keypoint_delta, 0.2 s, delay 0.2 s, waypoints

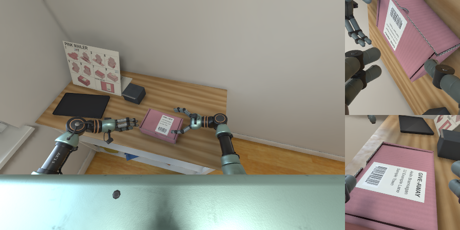R 16 644 339, -95 25 17, 14 -16 98, 110, tips 0 -64 146, 12 63 146, -12 63 147. L -207 612 292, 78 56 29, -58 82 -1, 50, tips 0 34 146, 12 -33 147, -12 -33 147. Base. Head 0 60. Camera 770, 0 86 50, 100 0 0

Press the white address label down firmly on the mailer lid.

R539482484500497493499496503t500499500i500500500m500499500 L501500500501497501497504500t500500500i500501500m500500500 B500500500
